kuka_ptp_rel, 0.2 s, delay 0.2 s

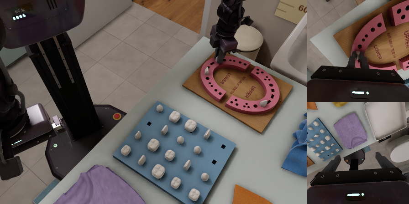R joints 133 21 -123 93 -74 39 155, 487 -134 332, 1 1 -100, 1 -100 -1, 110. L joints 70 102 -101 102 -60 -1 -12, 255 525 48, 0 0 -100, 98 -19 0, 13. Torso joints 791. Base. Camera 788 -42 831, -50 27 -82, 49 87 -1

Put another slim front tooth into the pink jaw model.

R: PTP_REL {A1 0.03, A2 0.08, A3 0.01, A4 0.08, A5 0.00, A6 -0.02, A7 0.01}
L: PTP_REL {A1 0.04, A2 0.06, A3 -0.01, A4 0.08, A5 -0.02, A6 -0.04, A7 0.02}
L: GRIP(29.0)
